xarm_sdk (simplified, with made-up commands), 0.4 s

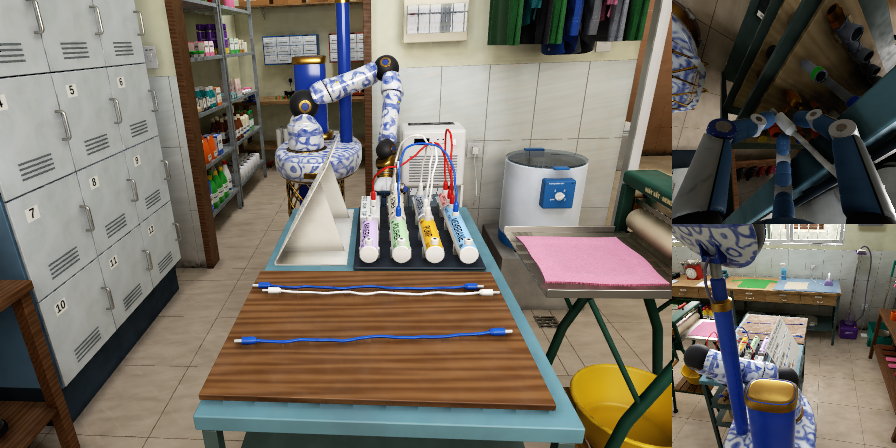R 306 300 749, 46 -4 -89, 89 7 46, 25, tips 0 -21 146, 18 10 147, -18 9 146. Base. Camera 1837 269 1345, -92 -9 -37, -8 100 -4
arm.set_servo_cartesian([305.5, 300.2, 748.7, 152.7, 3.7, 92.5])
arm.set_gripper_position(150)
arm.move_thumb(0.0, -20.5, 146.3)
arm.move_index(18.0, 10.5, 146.6)
arm.move_middle(-18.0, 9.3, 146.4)
base.move(0.0, 0.0, 0.0)

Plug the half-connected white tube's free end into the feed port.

arm.set_servo_cartesian([308.7, 299.9, 747.5, 152.8, 3.7, 92.6])
arm.set_gripper_position(92)
arm.move_thumb(0.0, -16.4, 146.3)
arm.move_index(12.7, 7.3, 146.7)
arm.move_middle(-13.1, 7.4, 146.6)
